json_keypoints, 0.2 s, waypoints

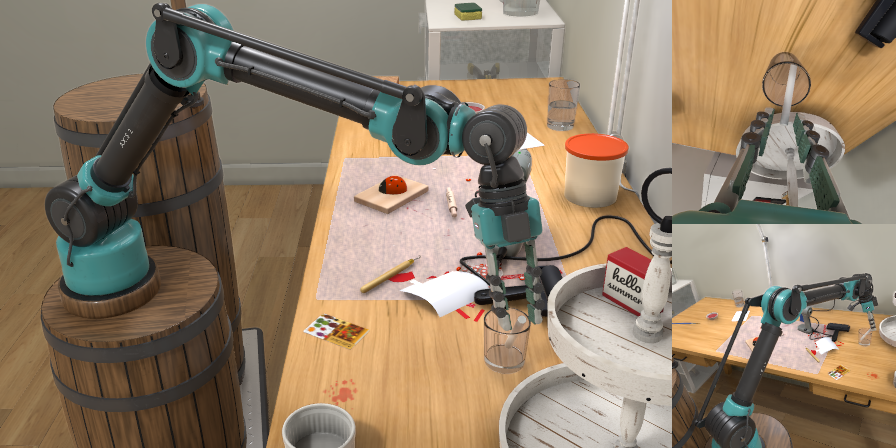R 715 637 114, 28 10 -95, -4 100 9, 32. Camera 1540 304 733, -88 9 -47, 12 99 -5
{"arm": {"points": [681.4, 625.4, 228.7, 716.0, 611.5, 111.8, 714.1, 662.8, 116.5]}}

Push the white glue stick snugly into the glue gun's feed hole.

{"arm": {"points": [680.9, 624.9, 229.2, 715.2, 627.4, 113.8, 714.3, 647.3, 115.7]}}
